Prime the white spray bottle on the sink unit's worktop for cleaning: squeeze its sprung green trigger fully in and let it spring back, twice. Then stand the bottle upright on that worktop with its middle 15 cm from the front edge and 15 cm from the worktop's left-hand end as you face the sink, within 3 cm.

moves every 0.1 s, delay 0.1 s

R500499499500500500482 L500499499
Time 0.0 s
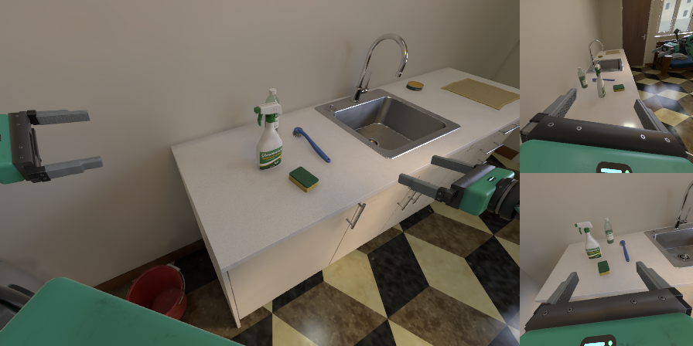C545 R588582337452530582586502550110e624633229 L423559334580522556550528418110e376630262

R492500505
R478501516
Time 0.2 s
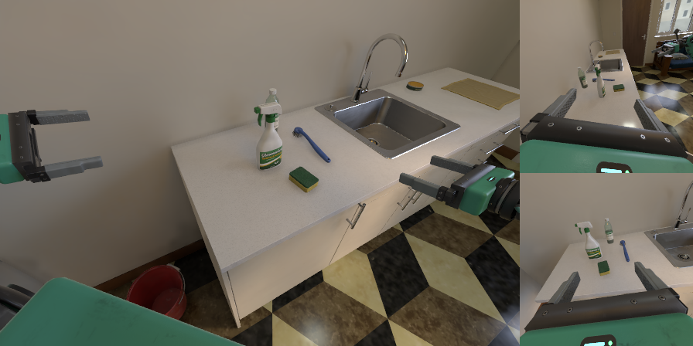C545 R588582337452531582586502550094e624633230 L423559334580522556550528418110e376630262

R467501525499501499500
R461502530
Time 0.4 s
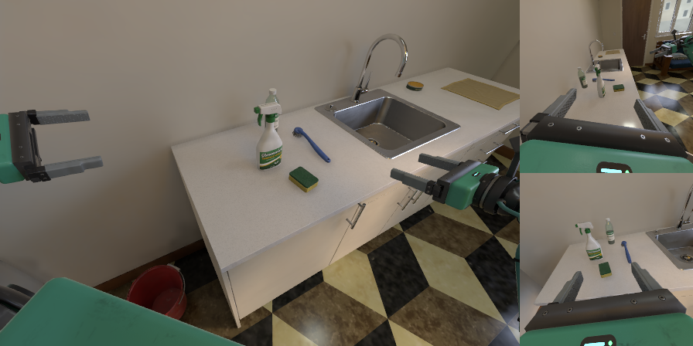C545 R582582342452531582586502550092e622633233 L423558334580522556550528418110e375630262

R458502531499501499500e476502541
R457502531499501499500e472502541
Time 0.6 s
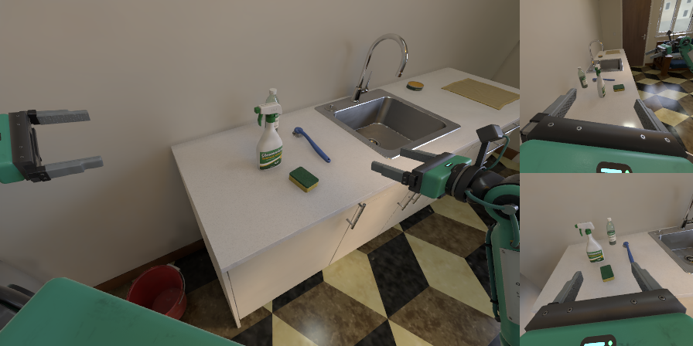C545 R574583348453532582587501550092e619633241 L423559334580522556550528418110e376629262

R459502530498501499500e472499539
R459502530e471498537
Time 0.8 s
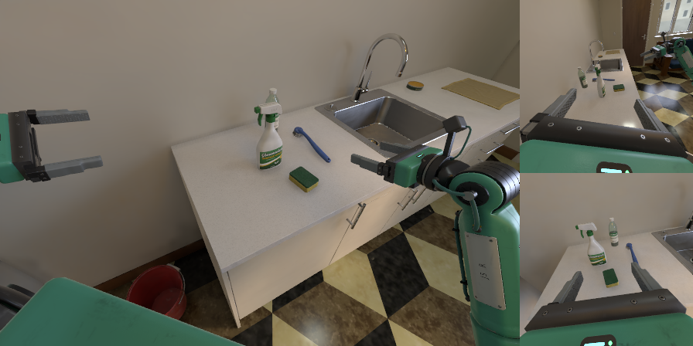C545 R565584355454533582587501549092e613634250 L423559334580522556550528418110e376629262

R459502530499500499500e470497535
R459502530499501499500e469495533 L501499498
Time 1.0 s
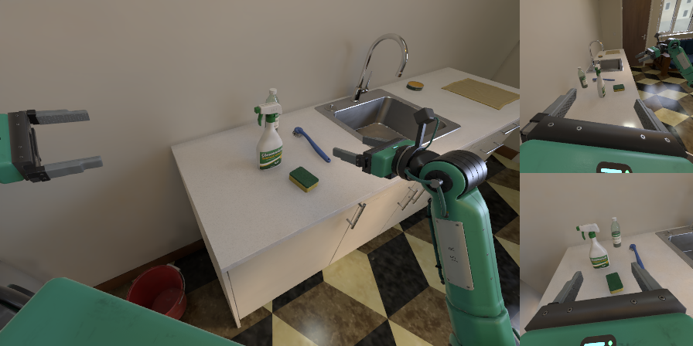C545 R556584362454535582587501549092e607633257 L423558334580522556550528418110e376629262

R458502531499501499500e468493532
R458503531499501499500e468492530
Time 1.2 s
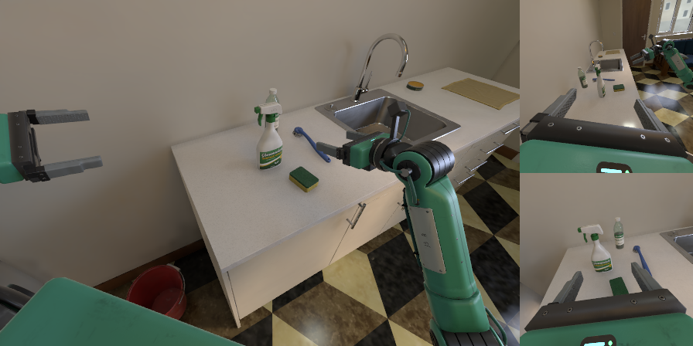C545 R547585368455536582588501548092e601633264 L423559334580522556550528418110e376629262

R459503532499501499500e468491529
R460503532499501499500e467489528
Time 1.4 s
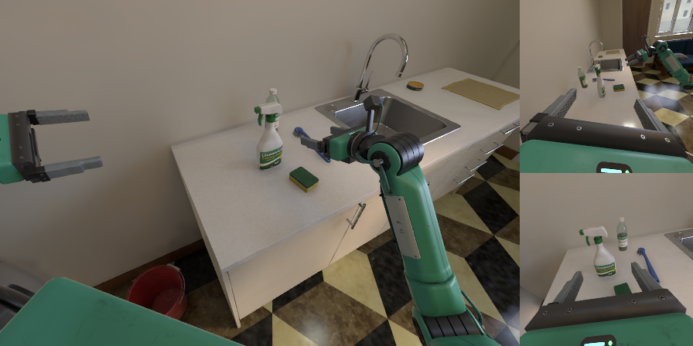C545 R538586375456537582588501548092e595631271 L423559334580522556550528418110e376630262

R460503532499501499500e467488526
R461504532499501499500e467486525
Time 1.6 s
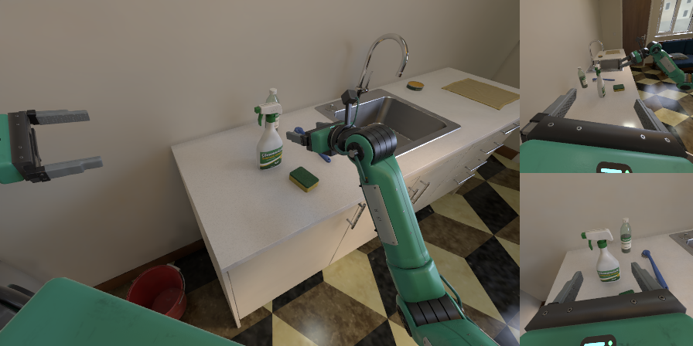C545 R530587382456538581588500547092e588629276 L423559334580522556550528418110e376630262

R467506531499500499500e472487521
R474508529499500500500
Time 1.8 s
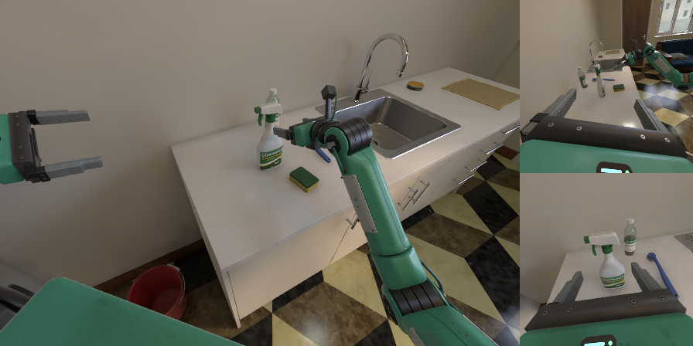C545 R521588389457540581588500547092e581626281 L423559334580522556550528418110e376629262

R485507520499501500500
R495503507
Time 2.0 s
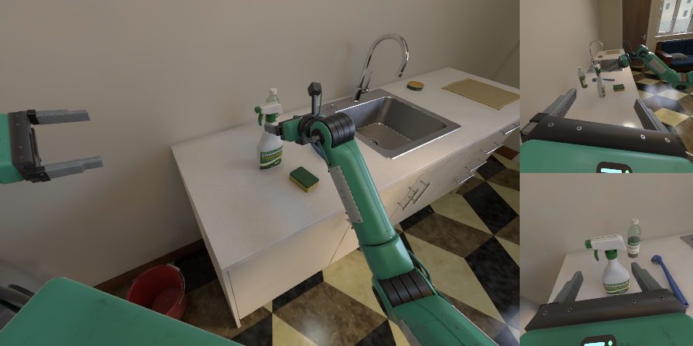C545 R516590395457540581588500547092e576623285 L423559334580522556550528418110e376629261

R500500500
hold
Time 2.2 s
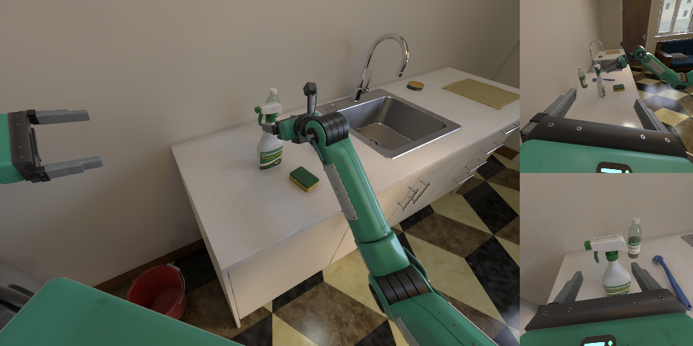C545 R515590396458541581589500546092e575623286 L423559334580522556550528418110e376629261

hold
hold
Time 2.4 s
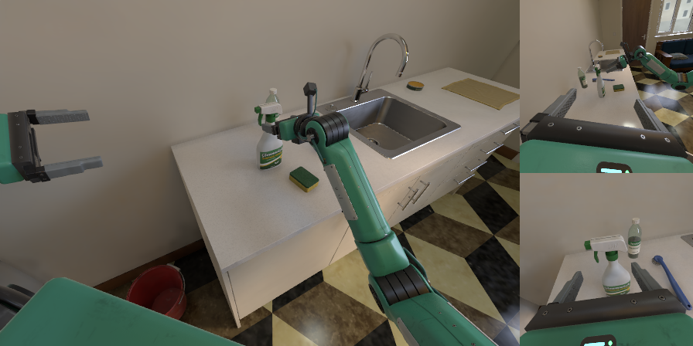C545 R515590397458541581589500546092e574623286 L423558334580522556550528418110e376629262

hold
R502498498
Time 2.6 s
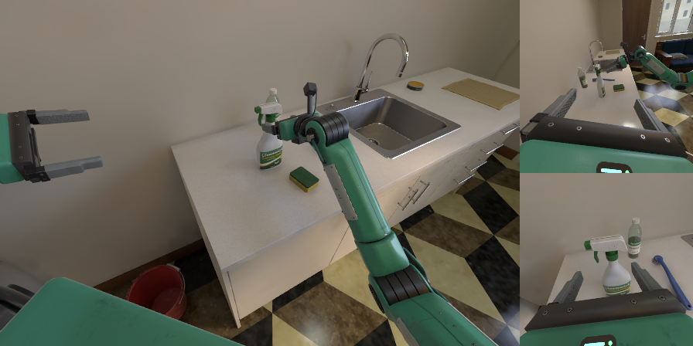C545 R515591397458541581589500546092e574623286 L423558334580522556550528418110e376629262

hold
R502498498
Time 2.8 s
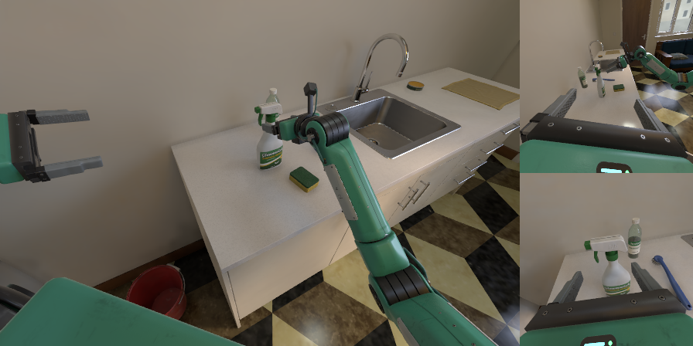C545 R516590396458541581589500546092e575623286 L423558334580522556550528418110e376629262

hold
hold
R496505508
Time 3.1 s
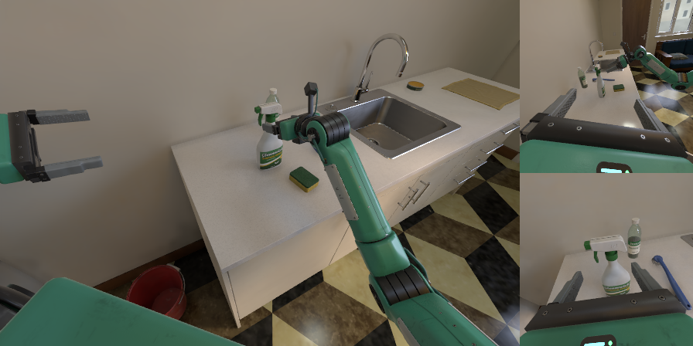C545 R516590396458541581589500546092e575623286 L423558334580522556550528418110e376629262

R492511518
R488515526
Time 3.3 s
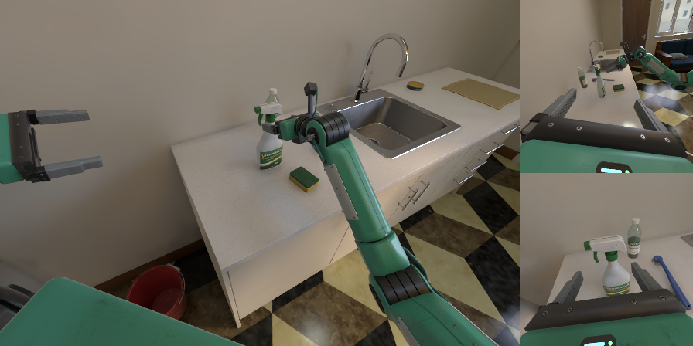C545 R515591398458541581589500546092e574622287 L423558334580522556550528418110e376629262

R487516529
R485515529e493482515
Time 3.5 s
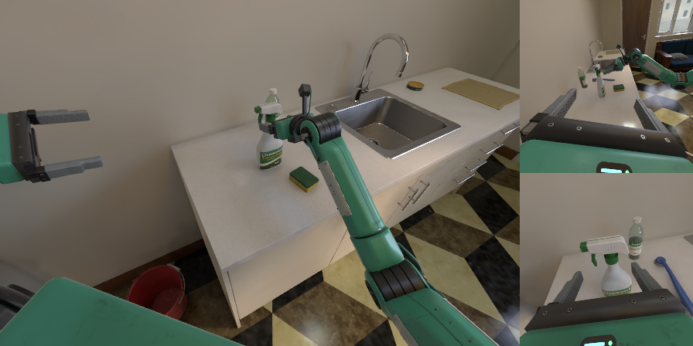C545 R513594403458541581589500546092e572621288 L423558334580522556550528418110e376629262

R487512525e497480515
R490509520e496483512
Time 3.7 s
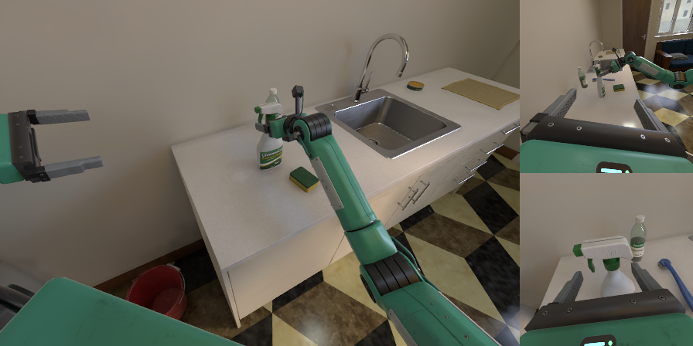C545 R510598410458541581589500546092e570617291 L423559334580522556550528418110e376629261

R493507514e497487510
R496503507e500491507
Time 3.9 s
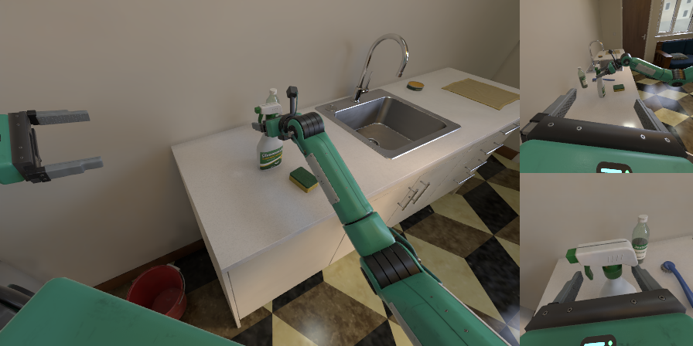C545 R507601414458541581589500546092e569614293 L423559334580522556550528418110e376630261

hold
hold
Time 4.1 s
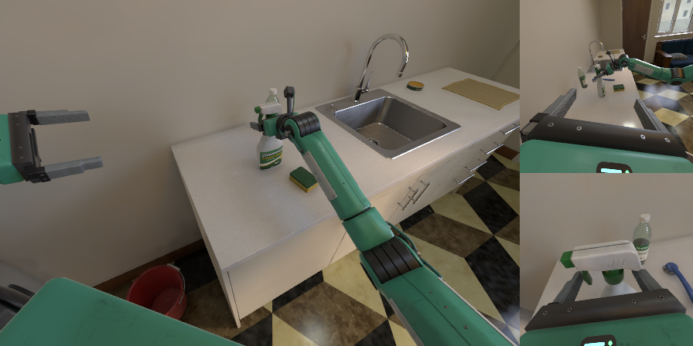C545 R506602417458541581589500546092e570612295 L423559334580522556550528418110e376629261

hold
hold
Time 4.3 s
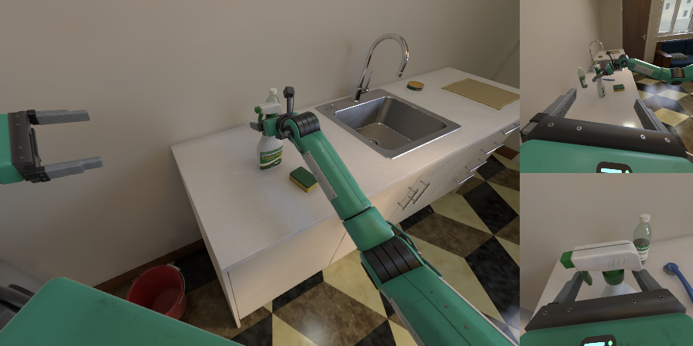C545 R506601417458541581589500546092e570612295 L423559334580522556550528418110e376629261

R501499499
R501499499500500500460
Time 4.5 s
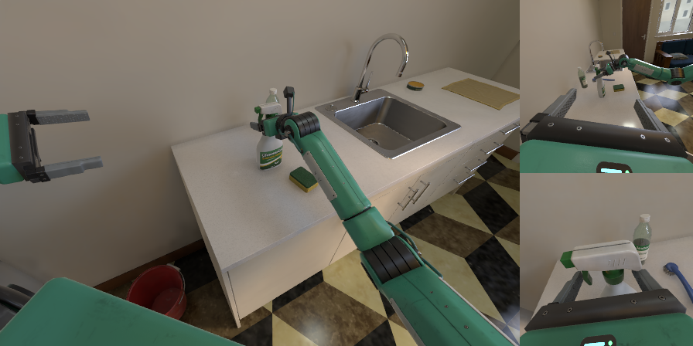C545 R506602417458541581589500546092e570612295 L423559334580522556550528418110e376629261

R501498499500500500460
R501498498500500500463
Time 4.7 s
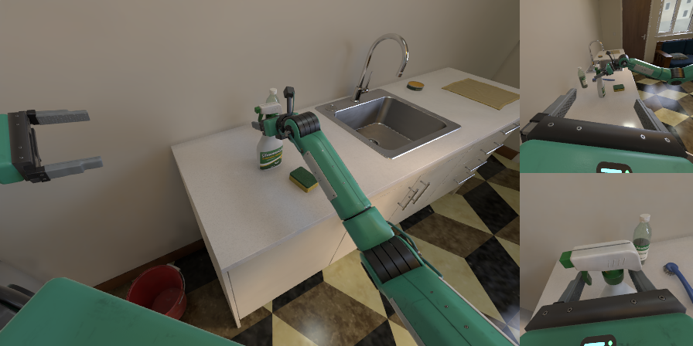C545 R506602417458541581589500546069e570612295 L423559334580522556550528418110e376629261

hold
hold
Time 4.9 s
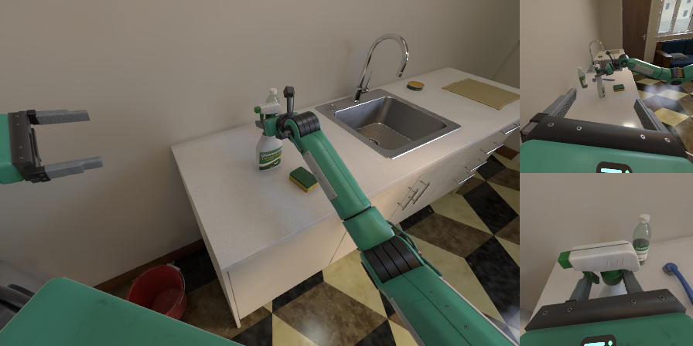C545 R506601417458541581589499546053e570612295 L423559334580522556550528418110e376629261

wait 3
R501499499500500501527
hold
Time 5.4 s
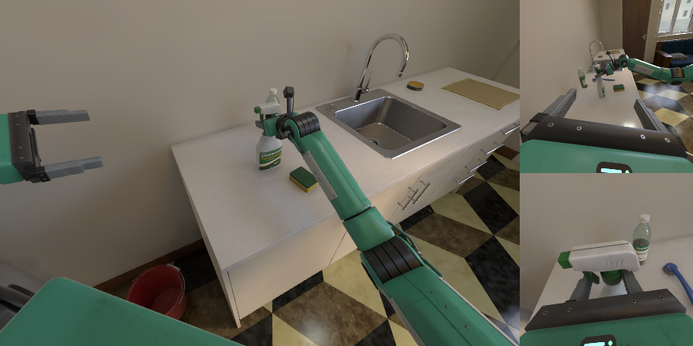C545 R506602417458541581589499546053e570612295 L423559334580522556550528418110e376629261

hold
hold
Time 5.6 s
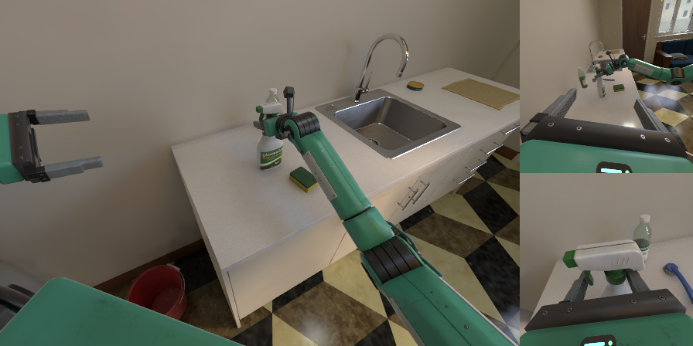C545 R506601417458540581589500546077e570612295 L423559334580522556550528418110e376629262

R501498498500500500464
R500498498
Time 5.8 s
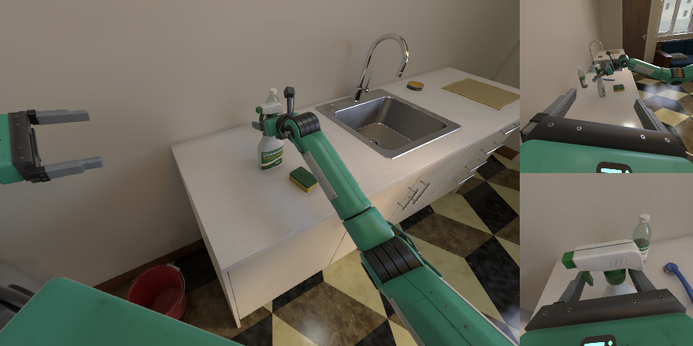C545 R506602417458540581589500546080e570612295 L423559334580522556550528418110e376629261

hold
hold
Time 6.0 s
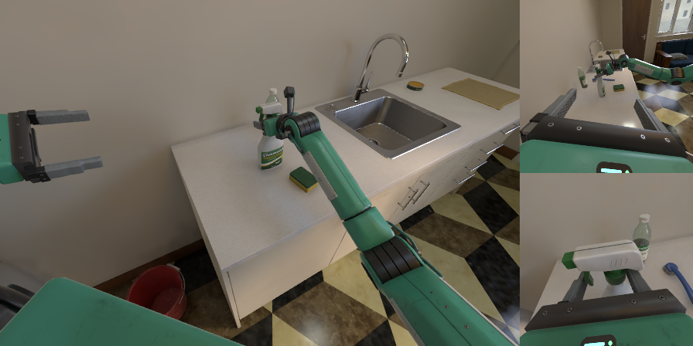C545 R506601417458541581589500546062e570612295 L423559334580522556550528418110e376629261

hold
hold
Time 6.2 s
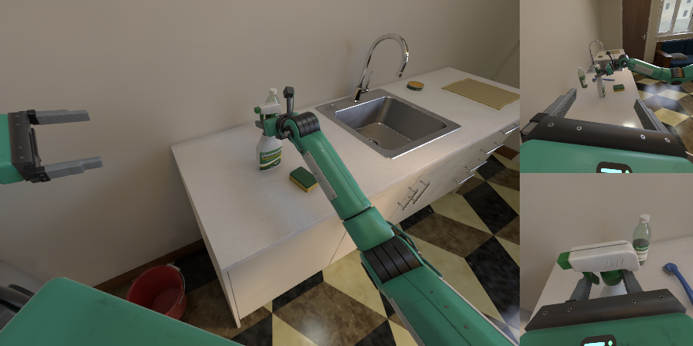C545 R506602417458541581589499546053e570612295 L423559334580522556550528418110e376629261

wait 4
R501497498500500501527
hold
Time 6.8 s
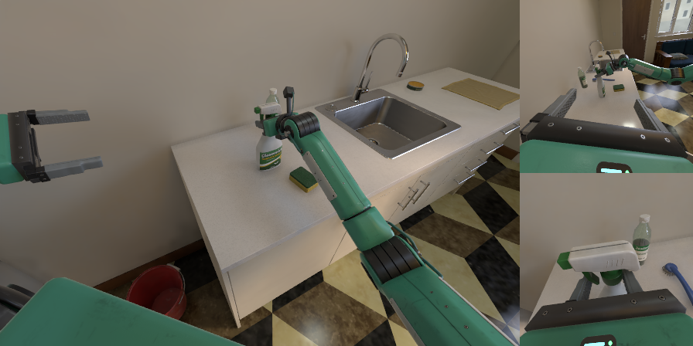C545 R506602417458541581589499546053e570612295 L423559334580522556550528418110e376629261

hold
hold
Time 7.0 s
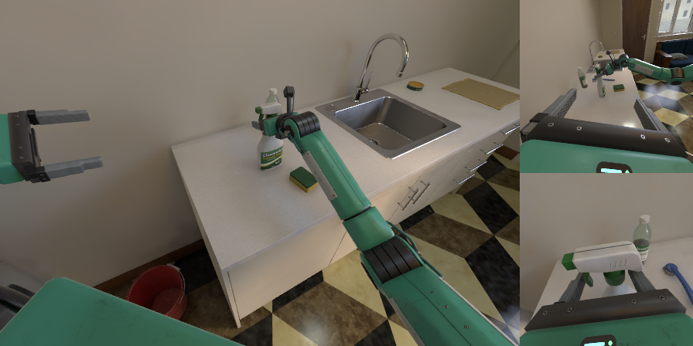C545 R506601417458540581589500546080e570612295 L423559334580522556550528418110e376629261

R501506499
R501517499
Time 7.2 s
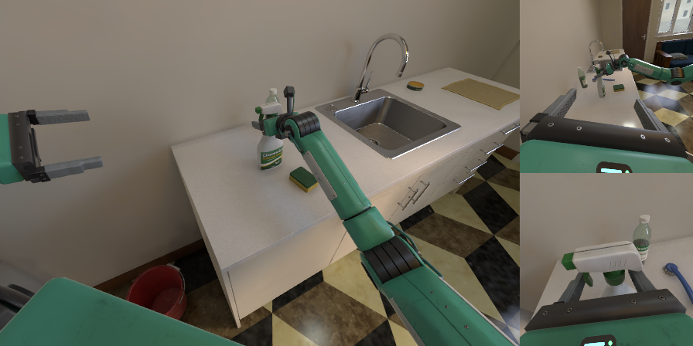C545 R506601417458540581589500546080e570612295 L423559334580522556550528418110e376629261

R504520501
R509511503
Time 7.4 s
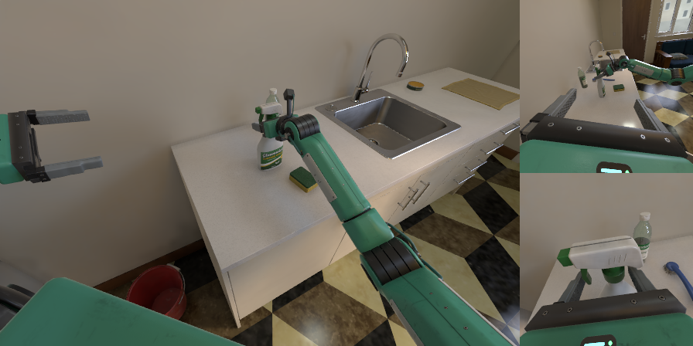C545 R506604417458540581589500546080e570613294 L423559334580522556550528418110e376629261

R510502503
R506498501
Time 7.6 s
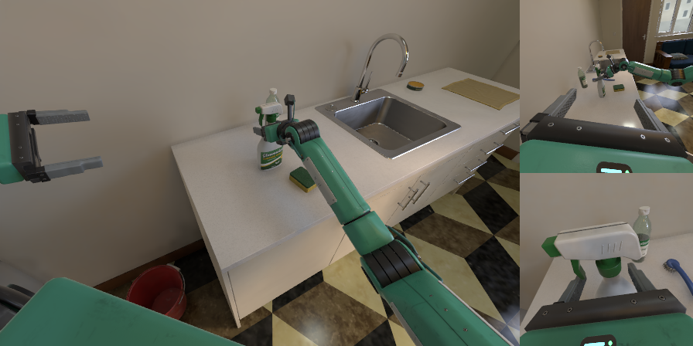C545 R508608418458540581589500546080e570614294 L423559334580522556550528418110e376629261

hold
hold
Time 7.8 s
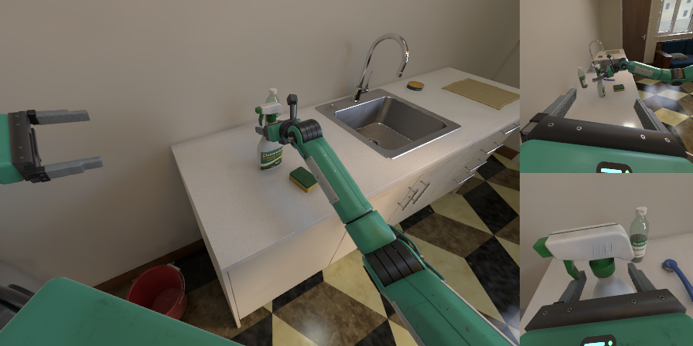C545 R509608418458540581589500546080e571613294 L423559334580522556550528418110e376629261

R500499498500500500461
hold
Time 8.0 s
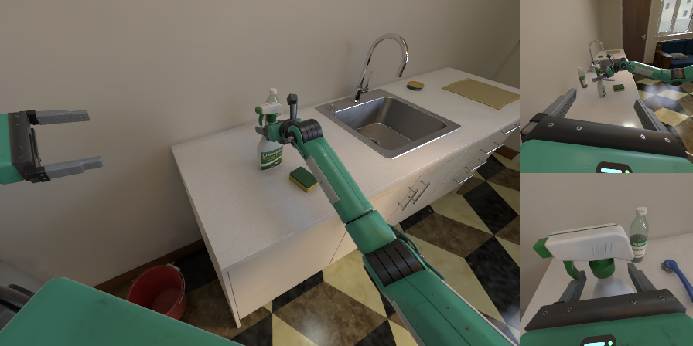C545 R509607418458540581589500546080e571613294 L423559334580522556550528418110e376629261

hold
hold
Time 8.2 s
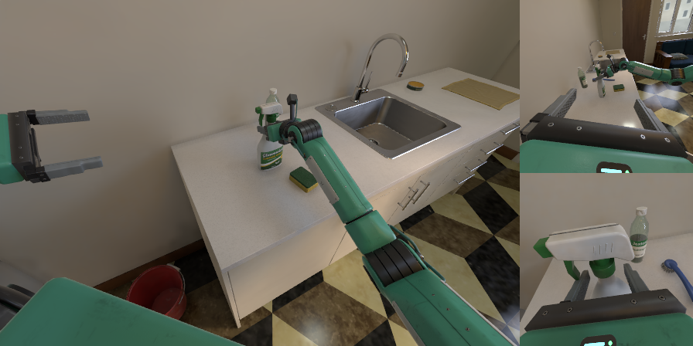C545 R509607418458540581589500546054e571613294 L423559334580522556550528418110e376629261

hold
hold
R501496499
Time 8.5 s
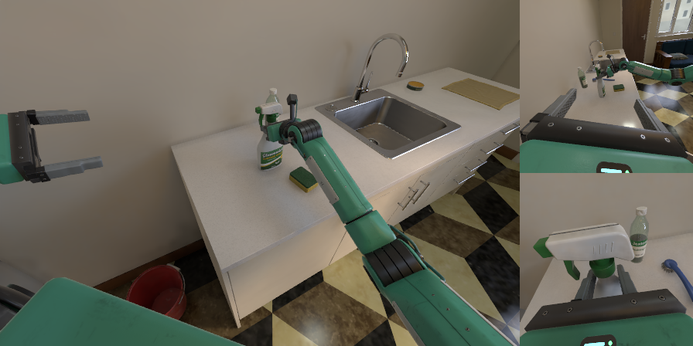C545 R509608418458540581589500546041e571613294 L423559334580522556550528418110e376629261

R501490499
R501489498
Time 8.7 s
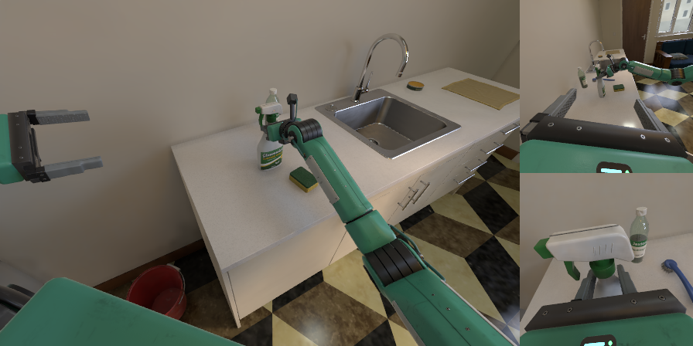C545 R509607418458540581589500546041e571613294 L423559334580522556550528418110e376629261

R500493498
hold
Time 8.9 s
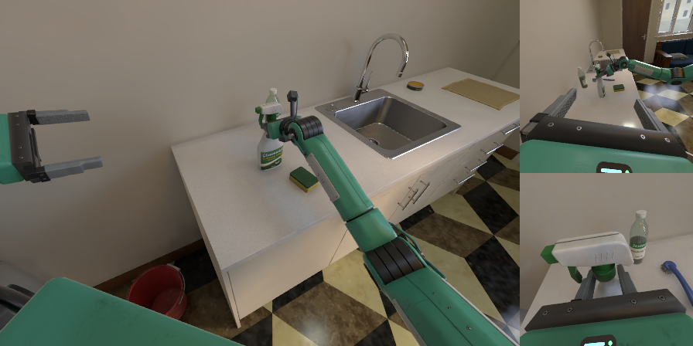C545 R509605418458540581589500546041e571613295 L423559334580522556550528418110e376629261

R501498499500500500460
hold
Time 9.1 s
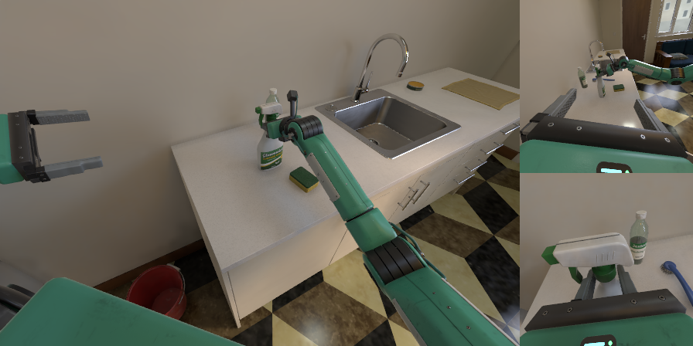C545 R509605418458540581589500546041e571612295 L423559334580522556550528418110e376629261

hold
hold
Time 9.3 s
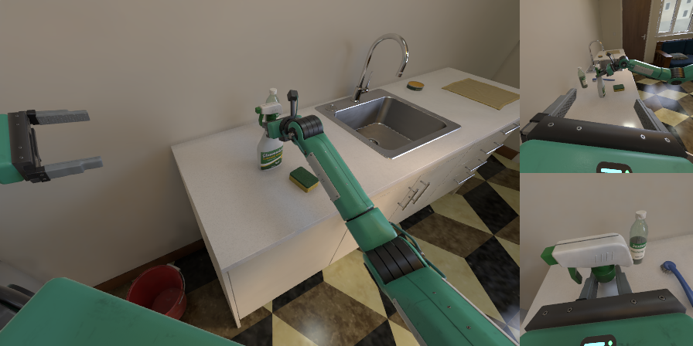C545 R509605418458541581589500546030e571612295 L423559334580522556550528418110e376629261

R500497498
R500491498
R500483497
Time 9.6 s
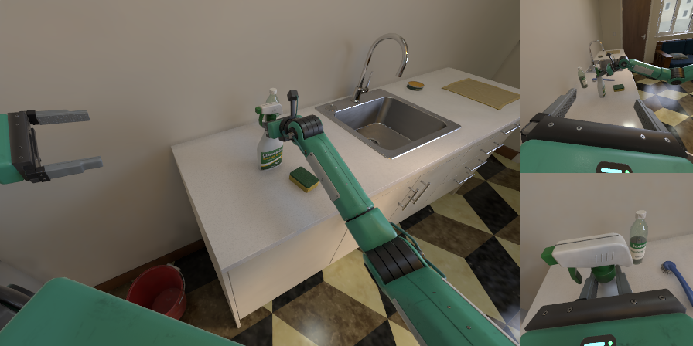C545 R509605418458541581589500546030e571612295 L423559334580522556550528418110e376629261

R499473494
R498471491
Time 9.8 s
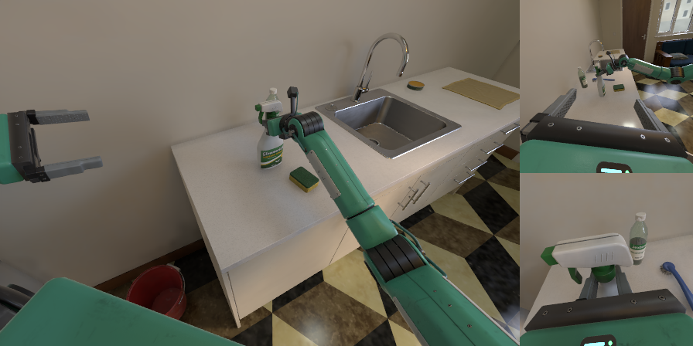C545 R509601418458541581589500546030e571611295 L423559334580522556550528418110e376629261

R499479492
R500488496
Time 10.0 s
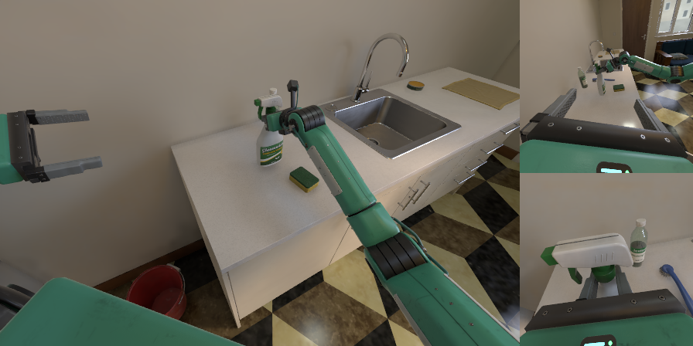C545 R508596416458541581589500546030e572610296 L423558334580522556550528418110e376629261

hold
hold
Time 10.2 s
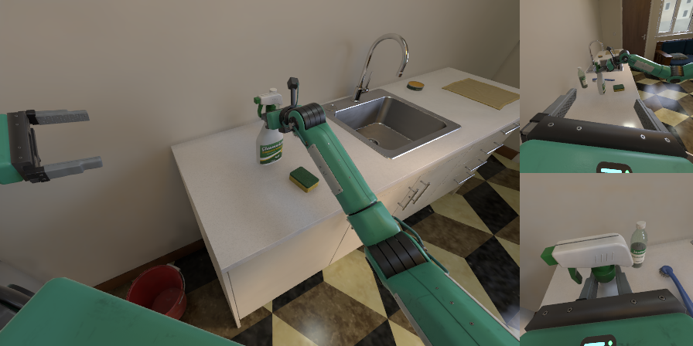C545 R508595416458541581589500546030e572609296 L423558334580522556550528418110e376629261

R495493485500498500500
R490490470500497500500
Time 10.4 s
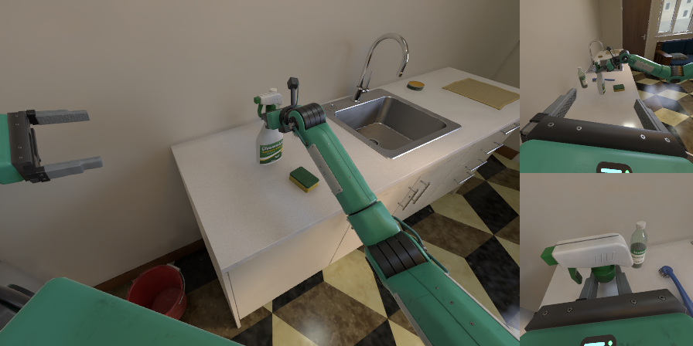C545 R508595416458541581589500546030e572609296 L423559334580522556550528418110e376629261

R485489460501496500500
R483492455501495500500
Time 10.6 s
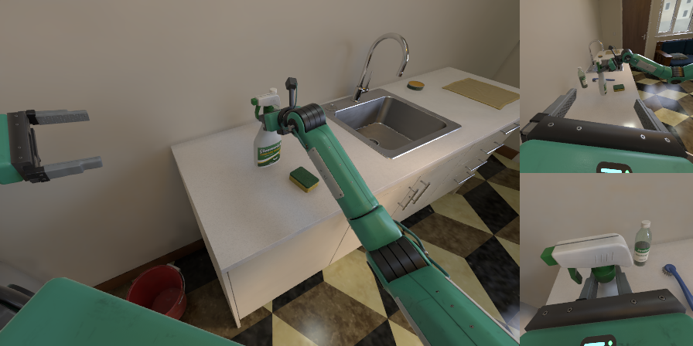C545 R505593409456541580588500548030e573611295 L423559333580522556550528418110e376629261

R480494451501493501500e501520485
R479496447500493501500
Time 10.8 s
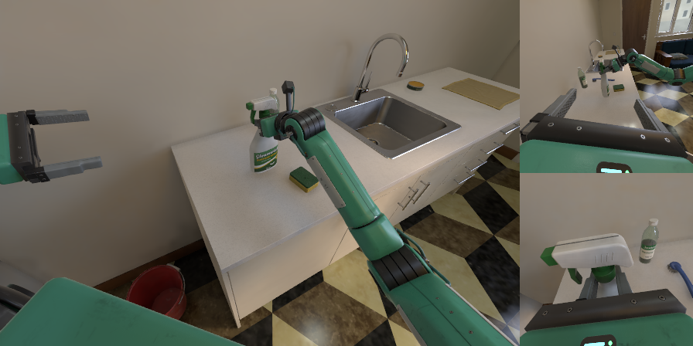C545 R501592400453541578586500552030e574615292 L423558334580522556550528418110e376629261

R479497446500493500500
R479498446501493500500
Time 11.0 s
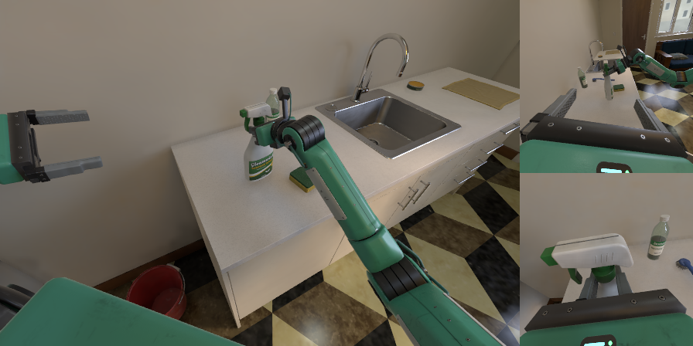C545 R497592389449541576583500556030e574620289 L423559334580522556550528418110e376629261

R480501449501494500500
R482505453500495500500
